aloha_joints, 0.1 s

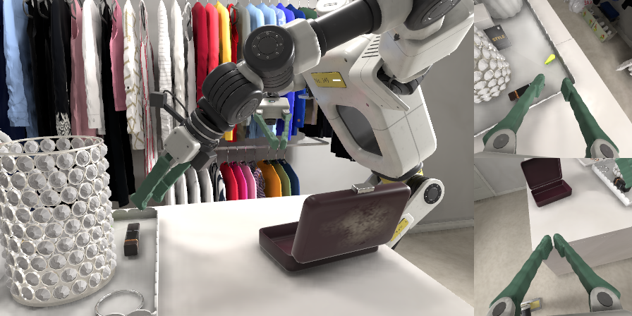R joints 111 -2 -76 105 -52 -23 -83, 431 283 1037, 9 81 -57, 99 -11 1, 4. L joints -21 127 25 83 -13 23 -82, 755 487 987, 56 -34 -75, -57 -82 -6, 35. Torso joints 380. Camera 731 1118 1193, -21 -95 -22, -98 22 0
[-0.371, 2.219, 0.439, 1.441, -0.229, 0.400, -1.436, 0.28, 1.935, -0.038, -1.330, 1.827, -0.901, -0.402, -1.450, 0.03, 0.380]

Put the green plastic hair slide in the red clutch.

[-0.554, 2.281, 0.529, 1.184, -0.077, 0.627, -1.453, 0.28, 1.934, -0.036, -1.329, 1.827, -0.899, -0.400, -1.453, 0.05, 0.380]
